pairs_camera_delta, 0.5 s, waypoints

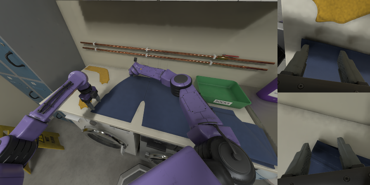R -51 -182 868, -18 -5 98, 97 -18 17, 55. L -292 77 623, 8 71 70, 27 -69 67, 60. Base. Head -26 46. Camera 534, 0 -70 -72

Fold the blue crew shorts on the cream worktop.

R: position x=+0 y=+13 z=+13 rotation rx=-0.2 ry=+0.3 rz=+0.3 | L: position x=+2 y=+13 z=+13 rotation rx=+0.0 ry=+0.5 rz=+0.6 | base forward=+0 left=+0 turn_left=+0.0
